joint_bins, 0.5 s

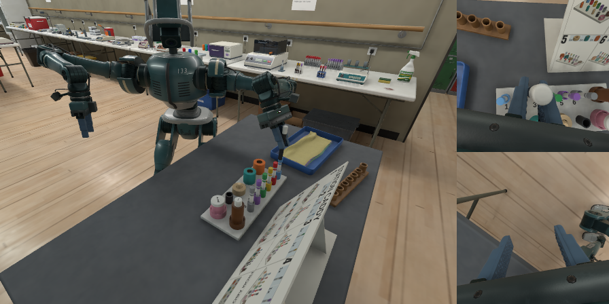R joints 127 57 -117 117 -79 80 -54, 427 -243 913, 18 0 -98, -92 -35 -17, 60. L joints 79 75 -61 103 60 -98 66, 485 490 943, 37 39 -85, 72 -69 -1, 14. Torso joints 255. Base. Camera 1152 364 1333, -84 -7 -55, -9 100 1

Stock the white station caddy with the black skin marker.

129 128 129 127 129 129 128 139 137 79 121 120 117 112 146 27 126 128 128 128
